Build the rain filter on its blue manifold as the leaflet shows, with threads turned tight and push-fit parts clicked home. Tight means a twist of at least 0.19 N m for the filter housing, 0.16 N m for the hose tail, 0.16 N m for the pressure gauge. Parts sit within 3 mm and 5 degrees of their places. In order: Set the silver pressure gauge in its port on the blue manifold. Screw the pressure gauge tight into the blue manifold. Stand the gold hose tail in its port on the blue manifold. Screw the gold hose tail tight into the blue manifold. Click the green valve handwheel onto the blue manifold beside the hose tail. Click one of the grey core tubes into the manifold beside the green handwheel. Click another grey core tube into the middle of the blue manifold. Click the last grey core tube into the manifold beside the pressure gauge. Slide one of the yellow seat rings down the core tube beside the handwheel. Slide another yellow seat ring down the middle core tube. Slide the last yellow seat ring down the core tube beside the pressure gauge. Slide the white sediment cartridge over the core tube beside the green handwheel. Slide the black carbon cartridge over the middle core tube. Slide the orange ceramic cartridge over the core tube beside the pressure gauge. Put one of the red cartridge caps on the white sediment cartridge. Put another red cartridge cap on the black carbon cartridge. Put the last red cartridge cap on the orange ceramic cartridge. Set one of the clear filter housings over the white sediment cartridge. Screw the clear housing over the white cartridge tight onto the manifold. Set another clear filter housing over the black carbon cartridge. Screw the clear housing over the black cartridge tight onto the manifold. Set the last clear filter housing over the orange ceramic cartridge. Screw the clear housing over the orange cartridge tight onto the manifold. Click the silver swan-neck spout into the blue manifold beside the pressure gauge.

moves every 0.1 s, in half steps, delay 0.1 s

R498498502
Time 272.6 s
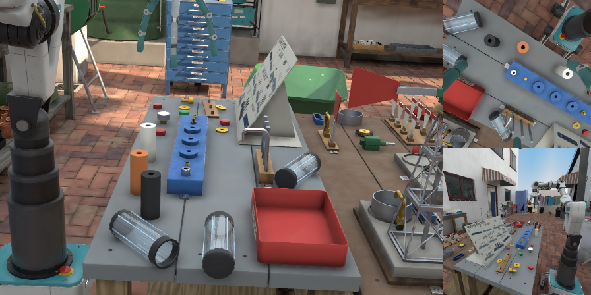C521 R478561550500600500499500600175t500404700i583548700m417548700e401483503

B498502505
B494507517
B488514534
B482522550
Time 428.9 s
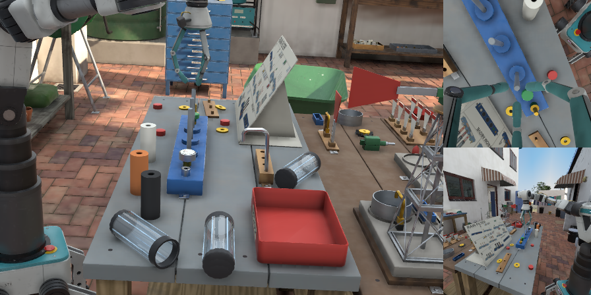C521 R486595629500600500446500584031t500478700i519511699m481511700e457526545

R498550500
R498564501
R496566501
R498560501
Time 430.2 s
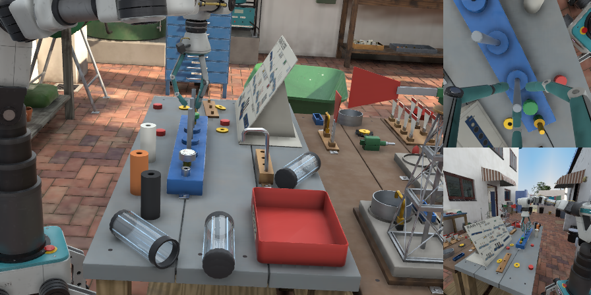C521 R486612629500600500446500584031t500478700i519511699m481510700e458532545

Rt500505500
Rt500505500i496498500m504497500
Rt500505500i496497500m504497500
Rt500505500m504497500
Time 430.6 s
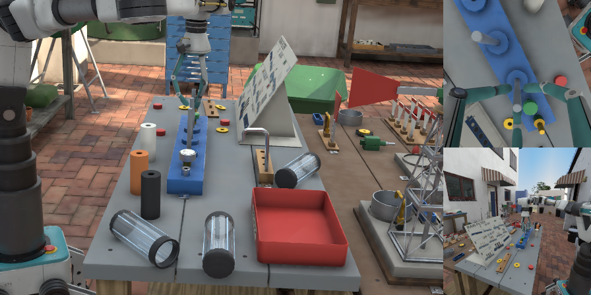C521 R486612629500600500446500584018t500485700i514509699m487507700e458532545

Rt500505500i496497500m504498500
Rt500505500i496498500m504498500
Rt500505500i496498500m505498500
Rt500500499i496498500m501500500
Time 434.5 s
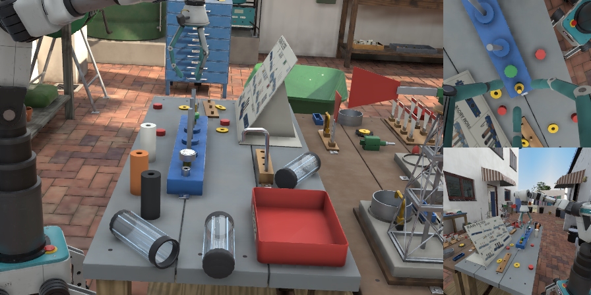C521 R483600656500600500441500581050t500469699i527516699m473516700e467522569

R481572627500494498500
R481574625502492499500
R481574625502492499500
R483572626502492499500
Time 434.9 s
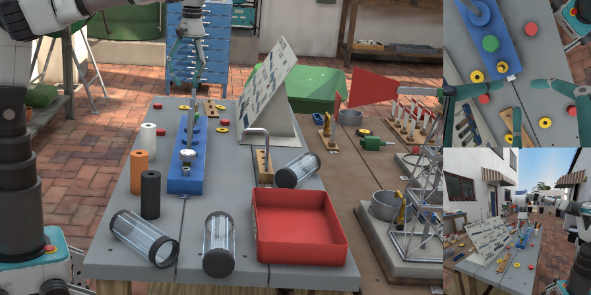C521 R481612676500600499438501579050t500469699i527516699m473516700e472525589

R481572627502492500500
R481572627502492500500
R481574625
R482572623502494499500
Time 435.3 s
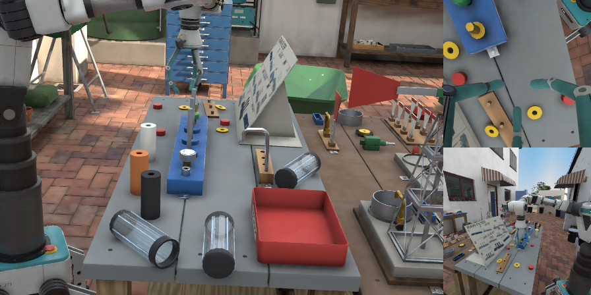C521 R478623696499600500435500576050t500469699i527516699m473516700e473532609

R483568619500494498500
R484560605500494498500
R487548585500494498500
R490532557
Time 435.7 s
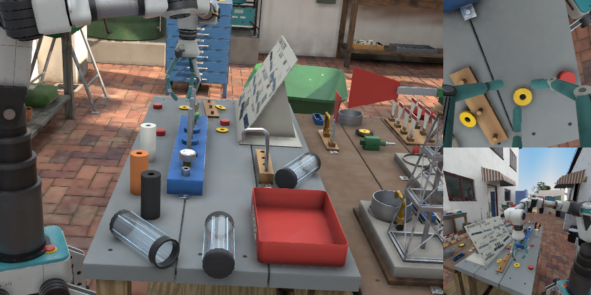C521 R476634713500600499433500574050t500469699i527516699m473516700e470540627

R494516532502498499500
hold
R497500503
hold
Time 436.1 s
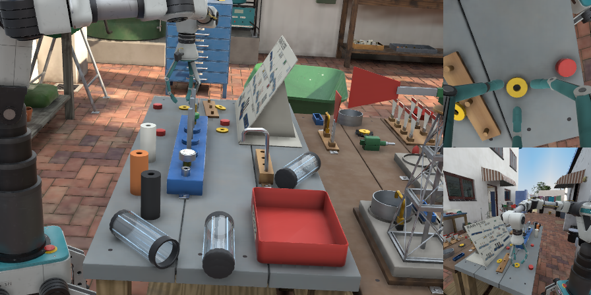C521 R476636717500600500432500573050t500469699i527516699m473516700e469542630

hold
R496512499
R497524497
R497534497
R498532500
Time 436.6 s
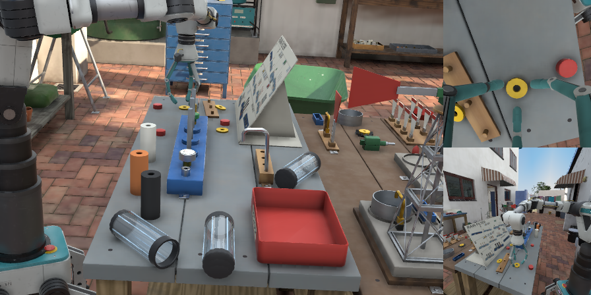C521 R475638717500600500432500573050t500469699i527516699m473516700e470544630

hold
R498510501
hold
hold
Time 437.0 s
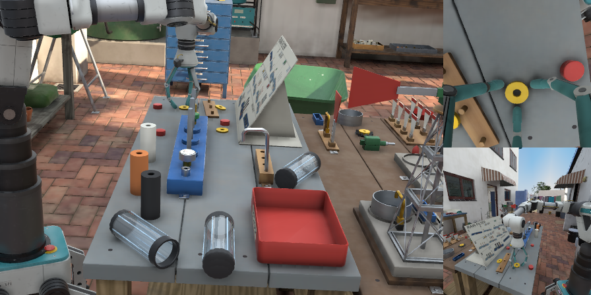C521 R476641717500600500432500573049t500469699i527516699m473515699e470545631

Rt500505500i496498500m504497500
Rt500511500i491495500m509495500
Rt500511500m510494500
Rt500511500i491495500m510494500
Rt500501499i498499499m503498499
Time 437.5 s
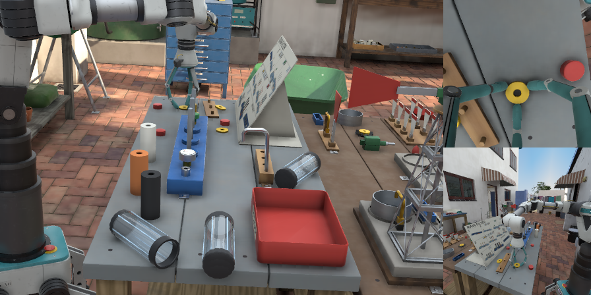C521 R476641717500600501432500573036t500476700i522513699m479512700e469545631

hold
R498504500
R498500500m502499500
R498498500
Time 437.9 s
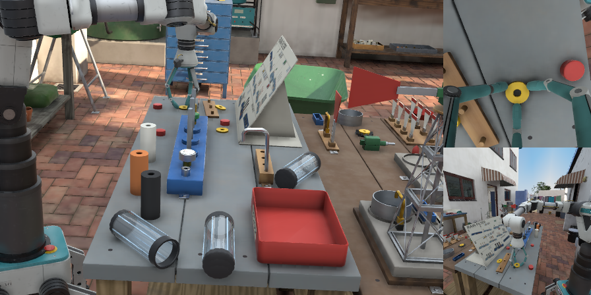C521 R476641717500600501432500573036t500476699i522512699m479512699e469545631

hold
R498496500i498499500
hold
hold
Rm503499499
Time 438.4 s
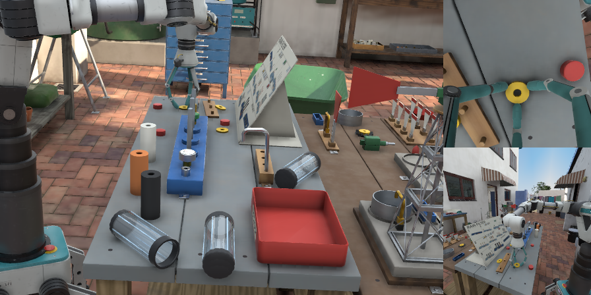C521 R476641717500600500432500573037t500476699i522513699m478512700e470545631

R496496501
hold
R496494501m502499499
R498494501
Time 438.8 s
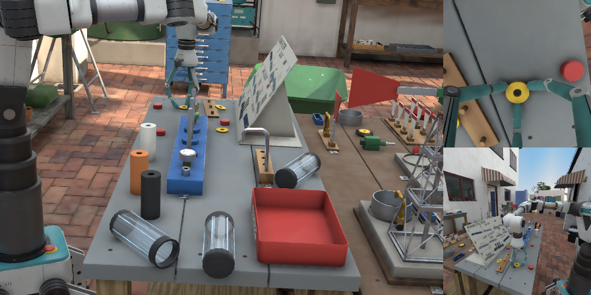C521 R475641717500600500432500573037t500476699i522513699m479513699e470545631

R499486494
R500474482500502500500e505478481
R502458457500504500500e511464455
R506446427500508500500t500501500e518458428
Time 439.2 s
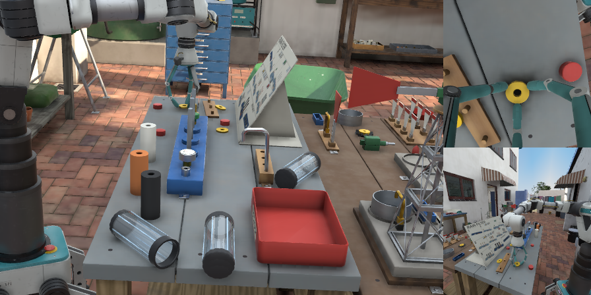C521 R476638715500600500432500574037t500476699i522513699m479513699e470542628

R510438402500512500500
R512434385500514500500
R513430380500514500500
R511428379498514501500m502498500
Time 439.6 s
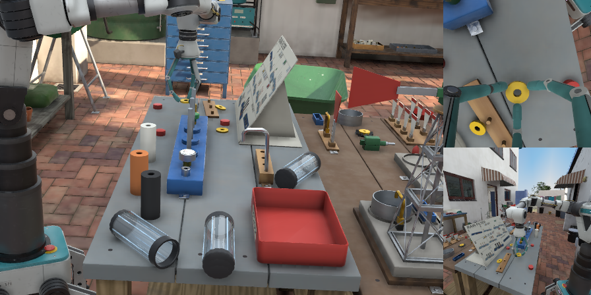C521 R478628698501600501438500578037t500475699i522513699m479513699e473534611

R511428379498514501500
R512428377498514501500
R512430377498514500500m502499499
R512430377498514500500e479468375
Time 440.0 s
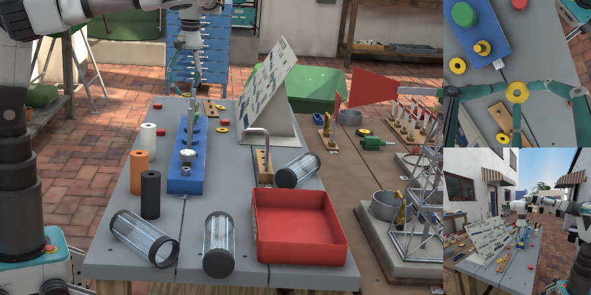C521 R480617678500600501444500583037t500475699i522512699m478512699e473528591

R512430377498514500500e473470376
R512430377498514501500
R510428377500514502500
R510430377500514502500
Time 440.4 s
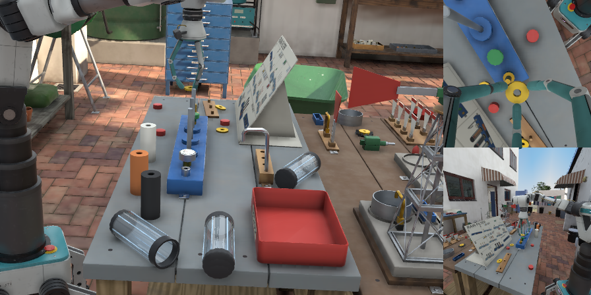C521 R483606659500600501450500587037t500475699i522512699m478512699e468523571

R511430379500514502500
R511428379498514500500
R509440387498514500500
R508458399498512500500i498498499
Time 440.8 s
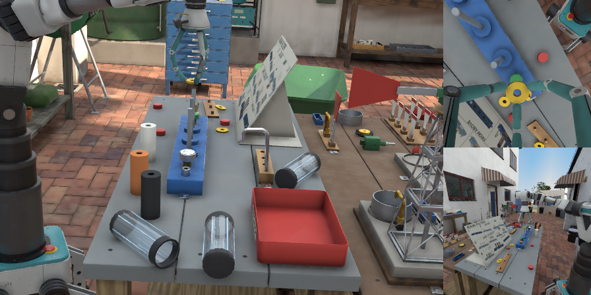C521 R485596639500600501457499590037t500475699i522512699m478512699e460523553

R506486425498510500500e467512440
R503512453
R501524480i498499500
hold
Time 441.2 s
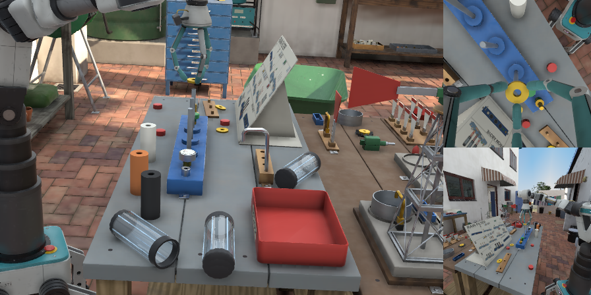C521 R486596629500600500461500592036t500475699i522512699m478512699e456525545

hold
hold
hold
R498506501500500502500
R498516501
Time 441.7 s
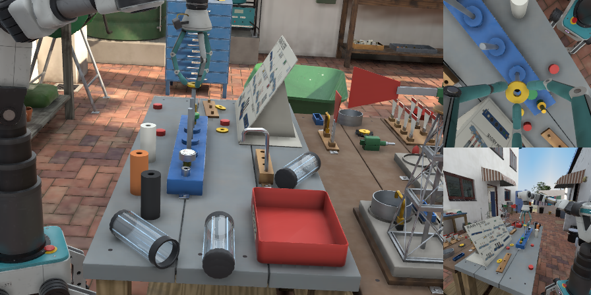C521 R486597629500600500461500592037t500475699i522512699m478512699e456525545

R498526501
R498534501500500502500
R498552501
R498572501
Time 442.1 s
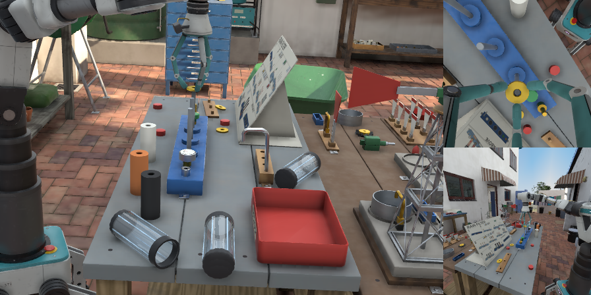C521 R486601629499600500461500592037t500475699i522512699m478512699e457527546

R498592500
R498602500e507534496
R498600500
R496590501
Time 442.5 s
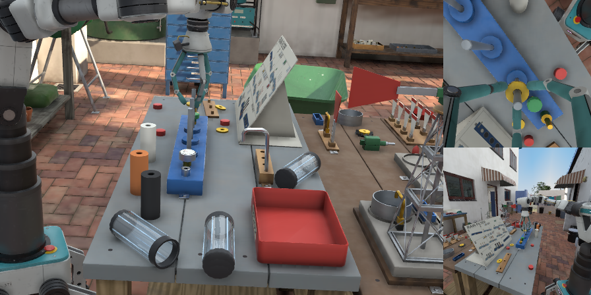C521 R486616629499600500461500592037t500475699i522512699m478512699e459532546

R496570501
R498550501
R498528501
R498512501m502500500
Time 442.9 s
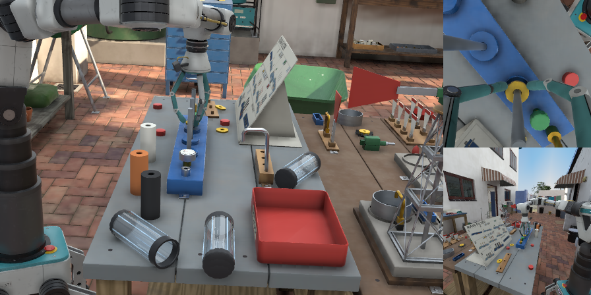C521 R486627629499600500461500592037t500475699i522512699m478512699e460536547

hold
hold
Rm502499500
hold
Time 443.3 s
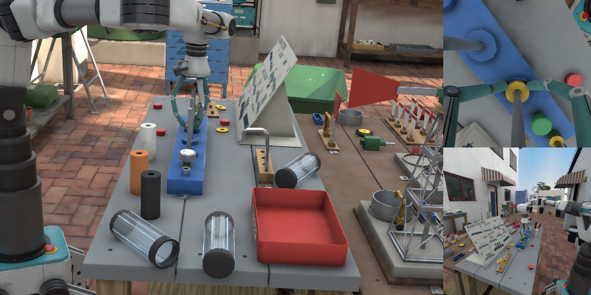C521 R486628629499600500461500592037t500475699i522512699m478513699e460536547

Rt500501500i499500500m501499500
Rt500501500i499500500m500500499
Rt500499500i501500500m499501500
Rt500498500i502501500m498501500
Rt500497500i503501500m498501500
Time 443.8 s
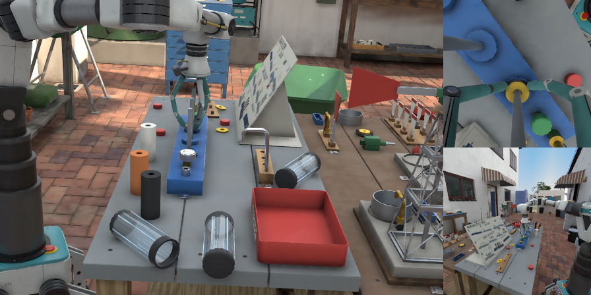C521 R486628629499600500461500592039t500474699i523513699m477513699e460536547

Rt500496500i503502500m497502500
Rt500496500i503502500m497502500
R498496501t500497500m497502500
Rt500498500
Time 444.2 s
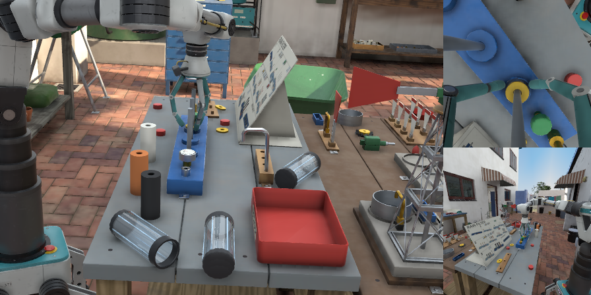C521 R486628629499600500461500592049t500469699i527515699m473516699e460536547

Ri501501500
R498486501
R498466501
R498434501
R498400501e485468486
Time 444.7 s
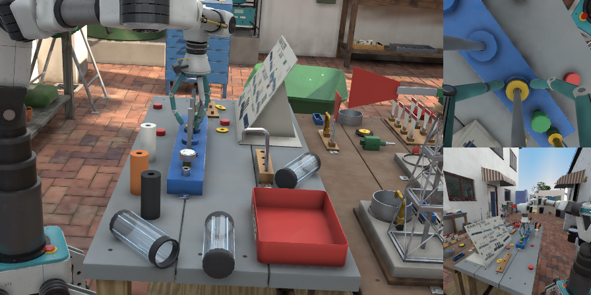C521 R486624629499600500461500592050t500469699i527516699m473516699e460535546

R499378504e485458492
R503370511e489454501
R513386524500486500500
R522418536500464500500
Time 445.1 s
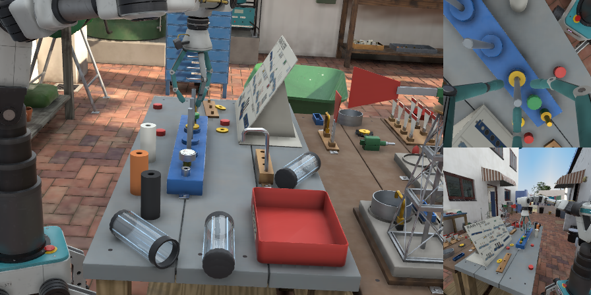C521 R487606630499600500460499592050t500469699i527516699m473516699e458528547

R533458551500434500500
R541494566500410500500
R551522578500394498500e542510578
R557544588500386498500e545518585
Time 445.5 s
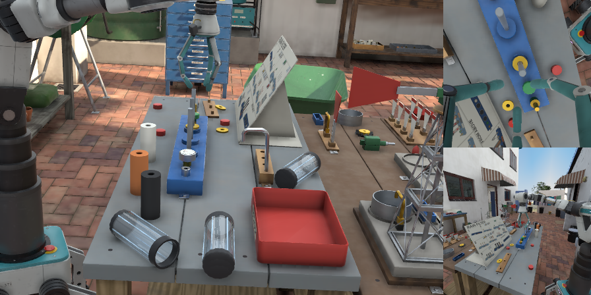C521 R493602639499600500427499568050t500469699i527516699m473516699e463527556

R560558589502382499500e544526589
R558566589502380499500
R553576579502388499500
R545584569501400496500
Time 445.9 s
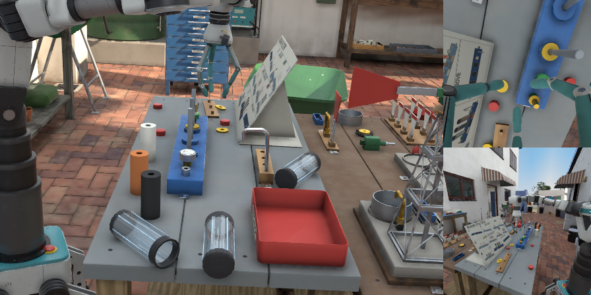C521 R503612653498600500401498511050t500469699i527516699m473516699e470531571

R534596554501426496500
R525606541501454496500
R514604526
R507588514
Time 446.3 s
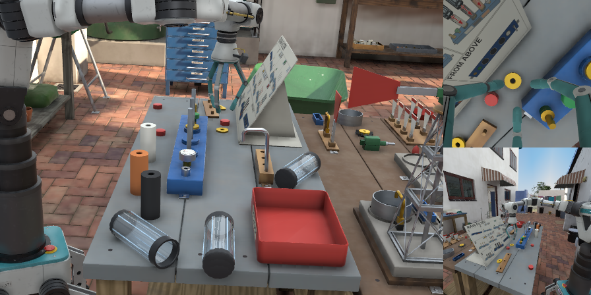C521 R508628661499600500402499478050t500469699i527516699m473516699e474539580

R501562506
hold
hold
R498502501
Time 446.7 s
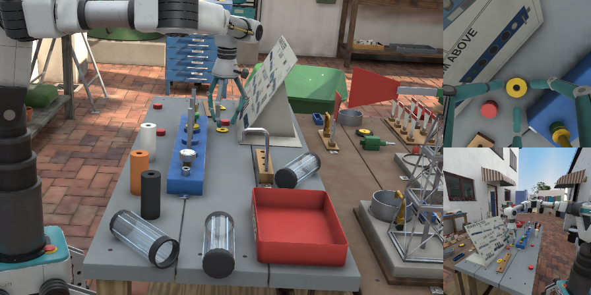C521 R509636661500600500403500477050t500469699i527516699m473516699e474543581

hold
hold
R498510501
R500524502
R500532502
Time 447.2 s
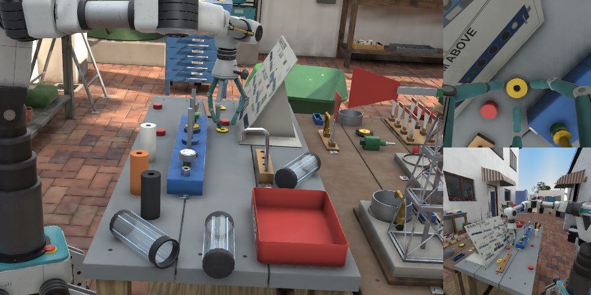C521 R509637661500600500403500478050t500469699i527516699m473516699e474544582

R498532501
R498520501
hold
R498504500
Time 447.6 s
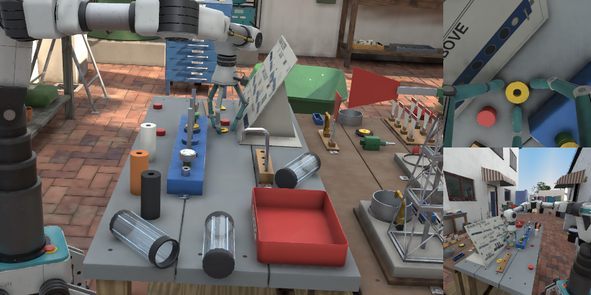C521 R509641662500600500403500478050t500469699i527516699m473516699e475546582

hold
Rm500500501
hold
Rt500505501i496498501m504497501
Rt500510500i491495500m509495500
Rt500512500i490494500m510494500
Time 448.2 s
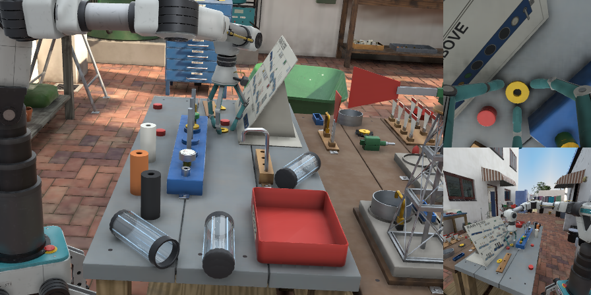C521 R509641662500600500403500478047t500471700i527515700m474515700e475546582

Rt500506500i489494500m510494500
Rt500501500i498499500m501499500
Rt500502499i496498499m503498499
R498504500i497499498
R498502500e500498500
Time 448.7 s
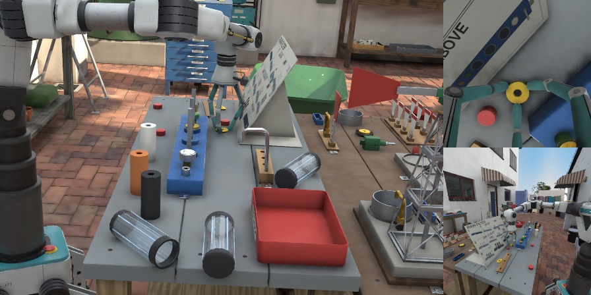C521 R509641662500600500403500478036t500477700i522513699m478513700e475546582

R498500500e500498500
Re500498500
R498498500
hold
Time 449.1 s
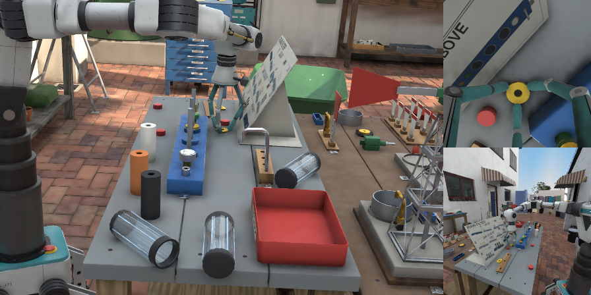C521 R509641661500600500403500478036t500477700i522513699m478513700e474545582

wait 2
R498496501
Rm504498499
R498494501
hold
